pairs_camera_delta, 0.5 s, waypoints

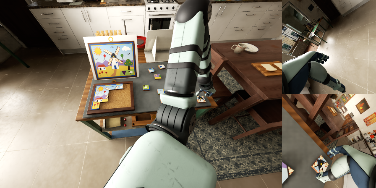R 408 5 625, -1 58 82, 100 -4 4, 62, tips 13 2 104, 20 76 105, 5 76 105, -9 34 55. L -548 291 179, 0 58 82, 88 39 -27, 81, tips 13 10 103, 18 -89 104, 3 -89 105, -11 -90 102. Base. Head -53 55. Camera 576, 0 -57 -82

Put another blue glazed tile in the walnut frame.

R: position x=+5 y=+6 z=-2 rotation rx=-0.1 ry=+0.8 rz=+1.2 thumb thumb_x=+0 thumb_y=+0 thumb_z=+0 index index_x=+0 index_y=+0 index_z=+0 middle middle_x=+0 middle_y=+0 middle_z=+0 ring ring_x=+0 ring_y=+0 ring_z=-1 | L: position x=-1 y=+0 z=+1 | base forward=+0 left=+0 turn_left=+0.0 | head pan=+0.2 tilt=+0.0
